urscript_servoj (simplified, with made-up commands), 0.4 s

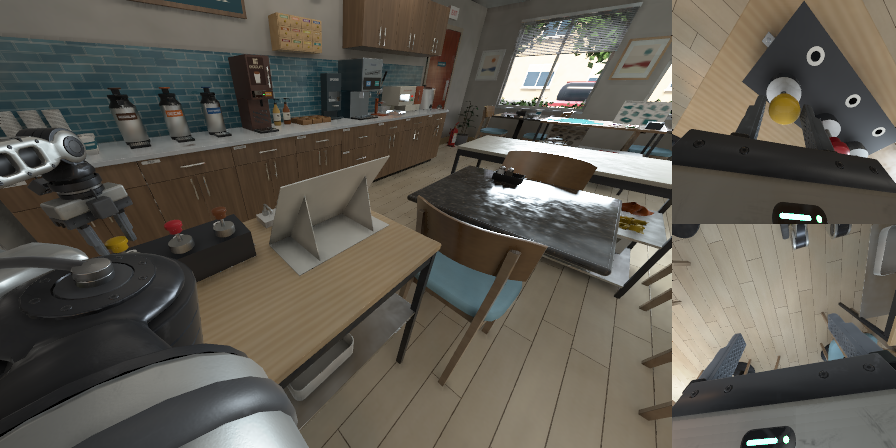R joints -6 137 42 99 -36 105 -142, 311 -256 445, 0 0 -100, 0 100 0, 110. L joints 78 135 -84 79 99 -89 -117, 4 695 175, 0 0 -100, 87 49 0, 46. Torso joints 385. Base. Head 48 32. Camera 100 66 480, 57 63 -54, 74 -67 0
right: servoj([-0.1033, 2.3906, 0.7377, 1.7294, -0.6329, 1.8341, -2.4796])
right: rq_move(0)
left: servoj([1.3591, 2.3601, -1.4577, 1.3803, 1.7277, -1.5603, -2.0335])
left: rq_move(148)
set_torso([0.385])
set_base([0.000, 0.000, 0.0000])
set_head([0.8355, 0.5661])

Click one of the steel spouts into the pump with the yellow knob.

left: servoj([1.3130, 2.3612, -1.3712, 1.3593, 1.7484, -1.6225, -2.0405])
set_head([0.8333, 0.5662])
